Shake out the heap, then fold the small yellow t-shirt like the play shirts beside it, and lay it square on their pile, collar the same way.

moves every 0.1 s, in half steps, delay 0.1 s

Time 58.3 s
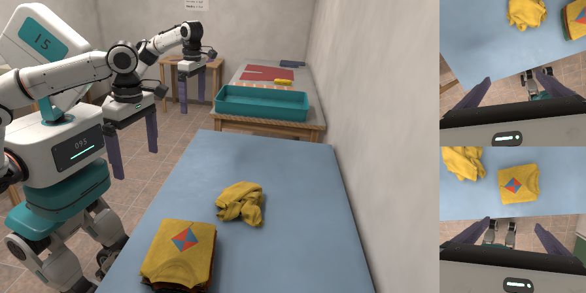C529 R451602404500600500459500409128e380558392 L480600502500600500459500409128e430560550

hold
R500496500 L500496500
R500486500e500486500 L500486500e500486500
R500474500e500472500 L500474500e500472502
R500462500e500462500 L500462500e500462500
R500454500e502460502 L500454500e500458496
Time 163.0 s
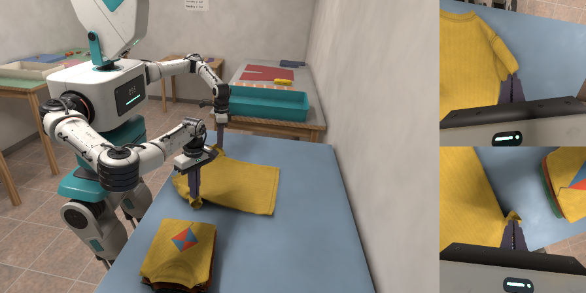C529 R484663447500600500426500433003e447591381 L508662538500600500490500599003e475582605

R482502485500522500500 L490502522502470499500
R482504483501522502500 L490502522502472499500
R482504485501522502500 L492504521500472500500
R483504487500522500500 L492506521500470500500e483496514
R483506487498522501500 L490506520500470500500
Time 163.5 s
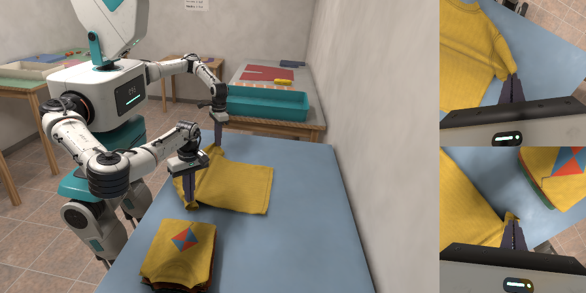C529 R479664442500600500413500450003e442592377 L506663543500600500463500593003e471583609

R485510486498518501500 L491508518500474500500
R486512488500516500500 L493512517500476500500
R486516490500516500500 L492518515501478502500
R486520490498516501500 L492522515503478501500
R489524491498516501500 L492526515502476499500
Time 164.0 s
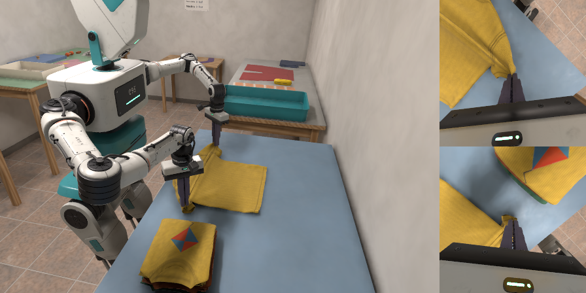C529 R475667440500600501406501466003e438594374 L503666548500600499441500581003e467584612

R489524491498514501500 L494526515502478499500
R491514492498508501500 L497516509502488499500
hold
hold
hold
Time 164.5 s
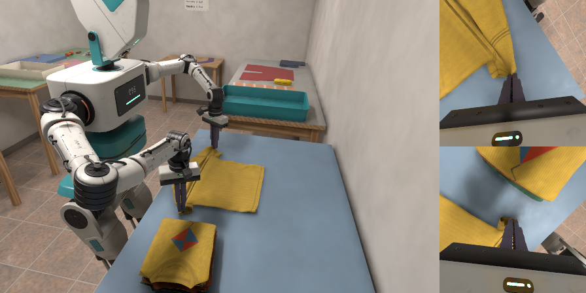C529 R473671438500600500403500475003e437596373 L502671550500600500430500571003e466585613

R504506499 L503506501
R506510500500500500510 L504510499500500500506
R504508501500500500506 L502506499
R499502498498500501512 L499500503502500499512
R497500497 L497498505
R497498499500500500519 L497500503500502500508
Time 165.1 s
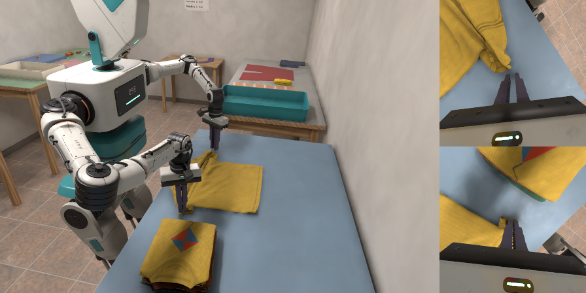C529 R473672439500600500403500475003e437597373 L502672550500600500429500571015e466586613

R497498499 L497500503
R497498499500500500522 L497498503500500500507
R497498499 L499498504
R498496501 L499496503
R500480500500496500500 L500480500500502500500
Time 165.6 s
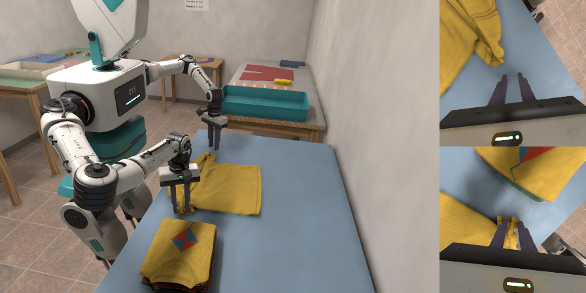C529 R473672438500600500403500475030e436596373 L501672551500600500430500571030e465586614

R504464499500494500503 L504464499500504500503
R506456498500492500500e504472499 L506456498
R506456498500492500500 L504456499500502500500
R506456498500492500500 L503456497500504500500
R506456498500492500503 L505456496500504500503
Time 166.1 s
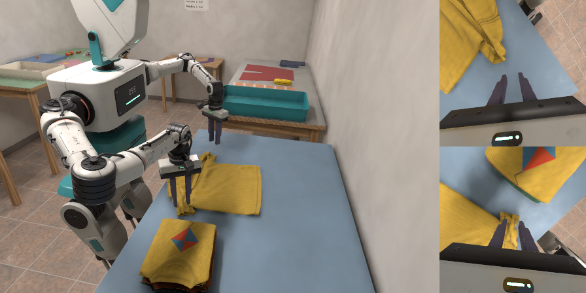C529 R474663438500600500405500470033e437591372 L502663551500600500431500573033e464583615

R508456499500492500500 L505456496501504502500
R508460499499492503500 L504460499
R504476499 L502476499500502500500
L502492499
hold
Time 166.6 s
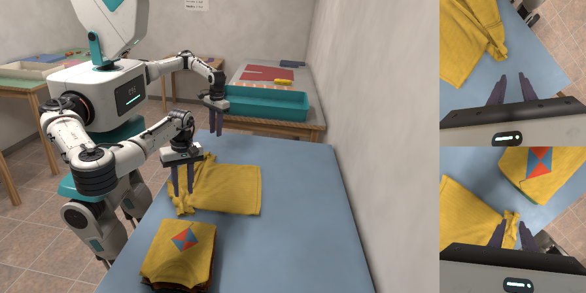C529 R475652437499600500407499463036e438587373 L503652550500600500434500575036e464581614

hold
R527500500499486496500 L521502487501512497500e518490486
R554500499496472495500 L542502474502522493500
R565502500496468495500 L553500468502526493500
R563502500496468493500 L550502467502528493500
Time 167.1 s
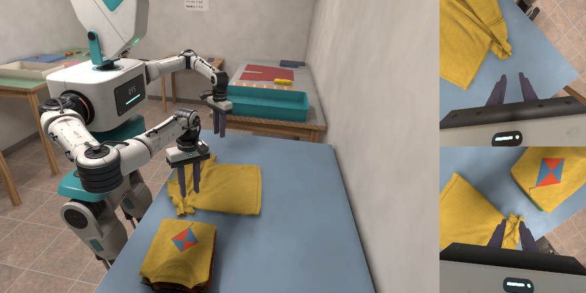C529 R483652437502600498413501451036e440586375 L509652546503600501442501581036e468580611

R561500499496468493500 L548500466501528491500
R563500499496466493500 L548500466501528491500
R563502500496466493500 L547502464502528493500
R561504501496468493500e522490522 L545504464502526493500
R563504500495468491500e518492524 L545502462501526491500e525490467
